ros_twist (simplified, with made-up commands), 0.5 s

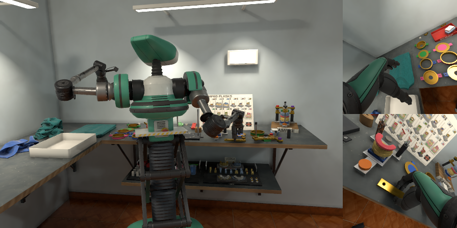R 155 -519 14, 0 0 -100, 93 -36 0, 21, tips 15 27 123, 24 62 125, 6 63 125, -10 43 56, -22 42 51. L 398 333 335, 0 1 -100, -100 -1 0, 96, tips 15 12 123, 21 -106 124, 4 -106 125, -13 -107 122, -28 -104 102. Base. Camera -1461 141 523, 97 -14 -19, -15 -99 -3

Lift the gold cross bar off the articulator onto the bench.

right_twist: {linear: {x: 0.000, y: 0.001, z: 0.040}, angular: {x: 0.00, y: 0.00, z: 0.00}}
right_gripper: {position: 0.059}
right_thumb: {thumb_x: 0.000, thumb_y: -0.042, thumb_z: 0.002}
right_index: {index_x: -0.001, index_y: 0.048, index_z: -0.001}
right_middle: {middle_x: 0.000, middle_y: 0.046, middle_z: 0.000}
right_ring: {ring_x: 0.000, ring_y: -0.005, ring_z: 0.008}
right_little: {little_x: 0.001, little_y: -0.004, little_z: 0.012}
left_twist: {linear: {x: 0.000, y: 0.000, z: 0.000}, angular: {x: 0.00, y: 0.00, z: 0.00}}
left_gripper: {position: 0.096}
left_thumb: {thumb_x: 0.000, thumb_y: 0.000, thumb_z: 0.000}
left_index: {index_x: 0.000, index_y: 0.000, index_z: 0.000}
left_middle: {middle_x: 0.000, middle_y: 0.000, middle_z: 0.000}
left_ring: {ring_x: 0.000, ring_y: 0.000, ring_z: 0.000}
left_little: {little_x: 0.000, little_y: 0.000, little_z: 0.000}
cmd_vel: {linear: {x: 0.000, y: 0.000}, angular: {z: 0.000}}
